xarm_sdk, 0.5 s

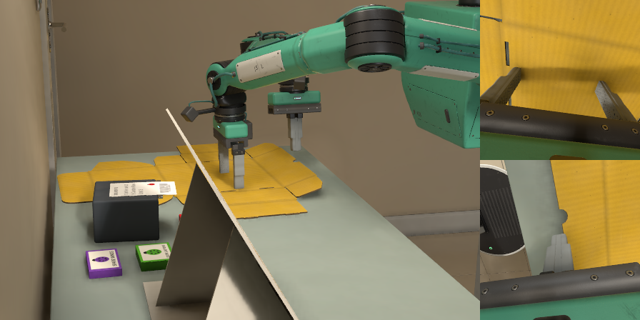R 457 -30 50, 0 17 -99, 100 0 0, 0. L 626 46 15, -3 0 -100, 1 -100 0, 109. Base. Camera 1026 1623 495, -25 -93 -26, -97 26 0
right.set_servo_cartesian([456.9, -30.1, 49.6, -180.0, -9.5, 90.2])
right.set_gripper_position(0)
left.set_servo_cartesian([625.7, 46.2, 14.8, 180.0, 1.5, 0.7])
left.set_gripper_position(844)
base.move(0.0, 0.0, 0.0)

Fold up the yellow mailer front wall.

right.set_servo_cartesian([457.7, -39.8, 36.2, -193.6, -9.4, 90.1])
left.set_servo_cartesian([624.1, 47.2, -0.7, 180.1, 2.5, 0.5])
left.set_gripper_position(850)
base.move(0.0, -0.1, 0.0)
